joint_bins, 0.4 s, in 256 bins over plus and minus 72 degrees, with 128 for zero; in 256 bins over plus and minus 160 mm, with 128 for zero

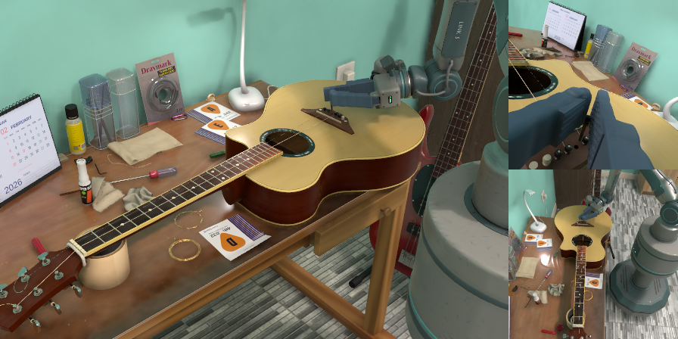R joints 39 54 117 91 80 8, 541 -95 142, 64 75 -17, 76 -65 1, 5. Torso joints 27. Camera -293 861 786, 62 -55 -56, -66 -76 1

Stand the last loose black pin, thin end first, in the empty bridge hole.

128 129 128 128 128 127 6 128
